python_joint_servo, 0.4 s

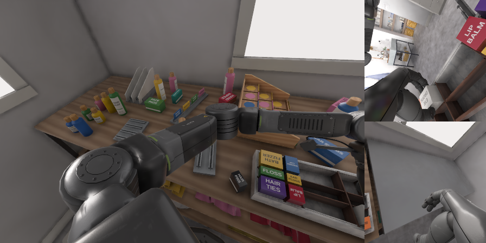R joints 101 58 -57 103 -114 105 -127, 514 -341 282, 0 1 -100, 94 -34 -1, 56, tips 15 11 124, 24 82 125, 6 82 125, -10 40 66, -21 39 59. L joints 81 7 -71 73 108 -74 -102, 474 -138 72, 25 -45 -86, 88 48 0, 36, tips 15 -21 124, 24 -72 125, 6 -72 125, -10 -43 56, -22 -42 51. Torso joints 209. Base. Head 52 40. Camera 109 65 497, 39 60 -70, 78 -62 -10
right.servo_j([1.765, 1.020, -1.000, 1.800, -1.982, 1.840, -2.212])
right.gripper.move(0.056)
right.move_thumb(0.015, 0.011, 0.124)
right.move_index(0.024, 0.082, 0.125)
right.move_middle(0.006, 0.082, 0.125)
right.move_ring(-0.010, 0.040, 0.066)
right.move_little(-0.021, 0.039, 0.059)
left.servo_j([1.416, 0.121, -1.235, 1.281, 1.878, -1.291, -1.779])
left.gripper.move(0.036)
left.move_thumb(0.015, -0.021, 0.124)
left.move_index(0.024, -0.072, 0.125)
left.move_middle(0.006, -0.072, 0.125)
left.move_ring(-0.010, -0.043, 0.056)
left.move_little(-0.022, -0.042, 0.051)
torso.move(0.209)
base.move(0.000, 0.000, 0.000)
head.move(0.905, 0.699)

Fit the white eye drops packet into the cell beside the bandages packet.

right.move_little(-0.022, 0.039, 0.059)
left.servo_j([1.408, 0.119, -1.237, 1.277, 1.873, -1.287, -1.787])
left.gripper.move(0.021)
left.move_thumb(0.015, -0.026, 0.123)
left.move_index(0.024, -0.069, 0.125)
left.move_middle(0.006, -0.069, 0.124)
left.move_ring(-0.011, -0.043, 0.055)
left.move_little(-0.021, -0.041, 0.052)
head.move(0.903, 0.699)
